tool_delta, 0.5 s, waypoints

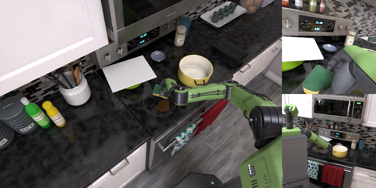R 118 866 653, -37 89 27, 19 -21 96, 46, tips 16 14 125, 21 75 126, 4 75 126, -13 70 122. Camera 992, 0 81 58, 100 1 0

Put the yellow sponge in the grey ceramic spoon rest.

R534617481477496511485t499505500i500497500m500498499r500498500
